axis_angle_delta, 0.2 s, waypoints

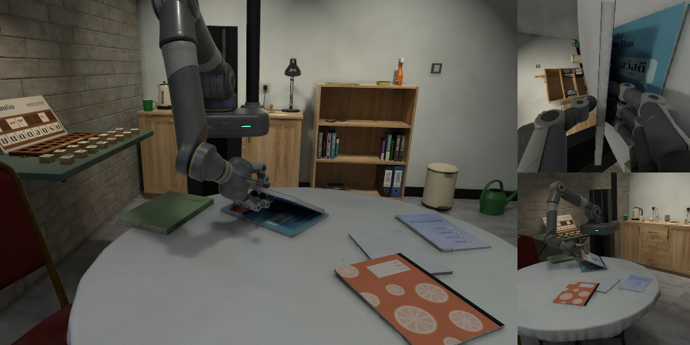R 401 100 85, -53 68 -51, 32 -40 -86, 12, tips 0 -24 175, 30 12 177, 0 11 178, -30 11 178. Base. Camera 1353 -110 434, -94 20 -29, 20 98 2

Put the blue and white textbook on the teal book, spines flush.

position: 0.3 -0.4 -0.7; rotation: -0.80 -0.60 0.00 7.1; gripper: 3.1; thumb: 0.0 -1.1 0.0; index: 0.0 1.7 0.0; middle: 0.0 1.4 0.0; ring: 0.0 1.8 0.0
base: 0.0 0.0 0.0
